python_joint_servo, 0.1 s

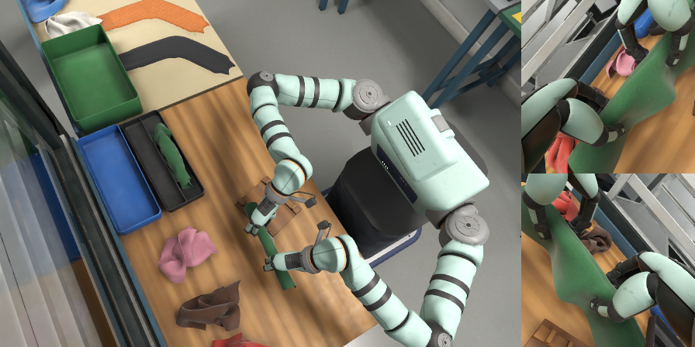R joints 111 58 -63 111 93 -95 99, 601 -46 908, 8 10 -99, 97 21 10, 19, tips 15 25 104, 17 58 106, 4 55 104. L joints 106 59 -58 109 93 -89 85, 608 59 907, 7 -11 -99, -94 34 -10, 16, tips 15 -27 103, 17 -58 105, 3 -54 104. Torso joints 72. Base. Camera 822 172 1938, -27 -31 -91, -87 49 8
right.servo_j([1.942, 1.004, -1.104, 1.937, 1.624, -1.649, 1.721])
right.gripper.move(0.019)
right.move_thumb(0.015, 0.025, 0.104)
right.move_index(0.017, 0.058, 0.106)
right.move_middle(0.004, 0.055, 0.104)
left.servo_j([1.854, 1.030, -1.009, 1.910, 1.629, -1.558, 1.475])
left.gripper.move(0.016)
left.move_thumb(0.015, -0.027, 0.103)
left.move_index(0.017, -0.058, 0.105)
left.move_middle(0.003, -0.054, 0.104)
torso.move(0.072)
base.move(0.000, 0.000, 0.000)

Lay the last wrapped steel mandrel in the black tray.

right.servo_j([1.944, 1.005, -1.102, 1.938, 1.627, -1.649, 1.719])
right.gripper.move(0.004)
right.move_thumb(0.015, 0.044, 0.097)
right.move_index(0.017, 0.042, 0.101)
right.move_middle(0.004, 0.050, 0.102)
left.servo_j([1.855, 1.030, -1.008, 1.911, 1.631, -1.559, 1.475])
left.gripper.move(0.001)
left.move_thumb(0.015, -0.044, 0.097)
left.move_index(0.017, -0.045, 0.101)
left.move_middle(0.004, -0.050, 0.103)
base.move(0.013, -0.057, 0.000)
